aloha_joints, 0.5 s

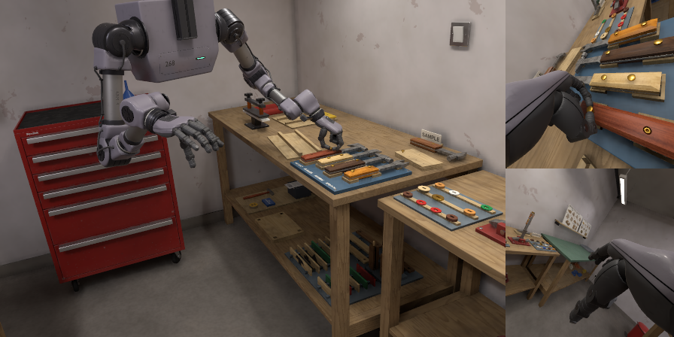R joints -5 12 136 18 -59 3, 494 -250 276, 53 18 -83, 82 13 56, 96, tips 15 -12 123, 26 105 124, 5 106 125, -16 106 122, -40 102 103. L joints -35 42 114 3 -50 58, 325 464 44, 0 -1 -100, -90 -43 0, 2, tips 15 -34 108, 22 -56 110, 5 -45 62, -12 -43 56, -28 -40 51. Torso joints 600. Base. Camera 1311 -785 606, -71 60 -36, 67 74 -8
[-0.612, 0.731, 1.998, 0.053, -0.869, 1.011, 0.02, 0.015, -0.034, 0.108, 0.022, -0.056, 0.110, 0.005, -0.045, 0.062, -0.012, -0.043, 0.056, -0.028, -0.040, 0.051, -0.087, 0.207, 2.375, 0.317, -1.028, 0.044, 1.00, 0.015, -0.012, 0.123, 0.026, 0.105, 0.124, 0.005, 0.106, 0.125, -0.016, 0.106, 0.122, -0.040, 0.102, 0.103, 0.600, 0.000, 0.000, 0.000]

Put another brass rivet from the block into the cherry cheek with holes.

[-0.612, 0.731, 1.998, 0.053, -0.869, 1.011, 0.06, 0.015, -0.030, 0.108, 0.022, -0.059, 0.109, 0.005, -0.045, 0.062, -0.012, -0.042, 0.056, -0.027, -0.040, 0.051, -0.087, 0.207, 2.375, 0.317, -1.028, 0.045, 1.00, 0.015, -0.012, 0.123, 0.026, 0.105, 0.124, 0.005, 0.106, 0.125, -0.016, 0.106, 0.122, -0.040, 0.102, 0.103, 0.600, 0.000, 0.000, 0.000]
